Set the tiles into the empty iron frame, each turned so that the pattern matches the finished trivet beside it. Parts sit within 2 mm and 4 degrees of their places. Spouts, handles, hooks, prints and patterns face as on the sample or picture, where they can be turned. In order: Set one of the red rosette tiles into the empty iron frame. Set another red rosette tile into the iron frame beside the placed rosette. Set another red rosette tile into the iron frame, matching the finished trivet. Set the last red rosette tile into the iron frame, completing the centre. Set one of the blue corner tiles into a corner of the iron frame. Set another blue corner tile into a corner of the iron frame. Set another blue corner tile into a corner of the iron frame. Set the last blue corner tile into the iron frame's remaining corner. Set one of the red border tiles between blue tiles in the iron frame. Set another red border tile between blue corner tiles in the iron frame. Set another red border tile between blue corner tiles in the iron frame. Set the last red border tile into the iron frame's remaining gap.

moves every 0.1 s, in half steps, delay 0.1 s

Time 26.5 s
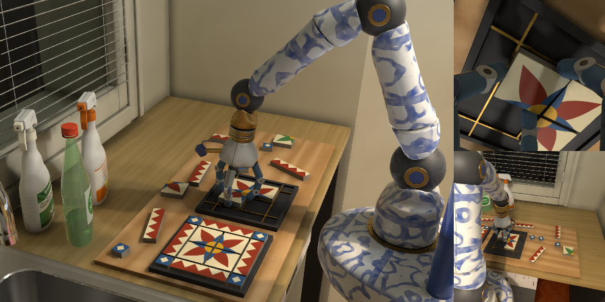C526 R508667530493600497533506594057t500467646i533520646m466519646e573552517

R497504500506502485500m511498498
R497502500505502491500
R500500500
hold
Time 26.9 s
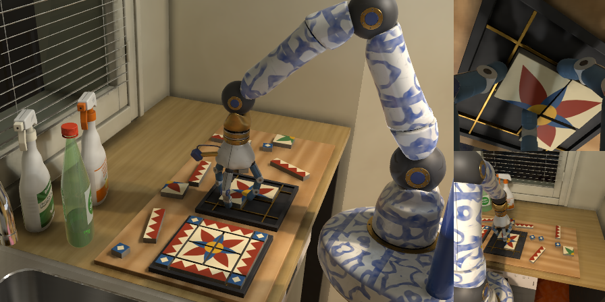C526 R508668530501600501534499594057t500467646i533520646m466520646e570553516

hold
R499500498t500502500i492498499m508498499
Rt500501500i497499500m503499500
R499502498499498498500t500499500i501500500m499500500
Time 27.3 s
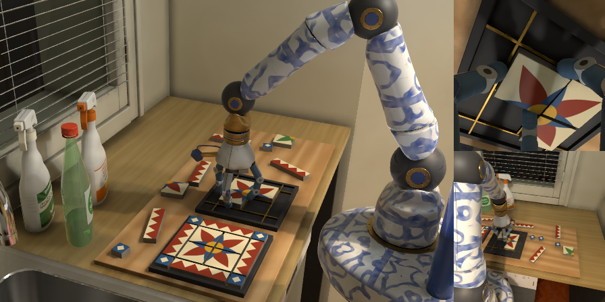C526 R508668530501600501534499594058t500467646i533520646m466520647e570553516

Rt500498500i501500500m499501500
Rt500498500i502501500m499501500
Rt500497500i503501500m499502500
Rt500493500i506503501m496503500
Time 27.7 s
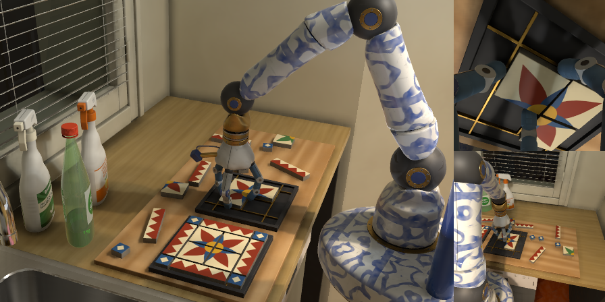C526 R508668530501600501534499594062t500465646i535520646m464521647e569554516

Rt500491500i506503500m495503500
R500494500i503502500m497502500
R500484500i500499500m500500499
R494476502i499499500m502499500
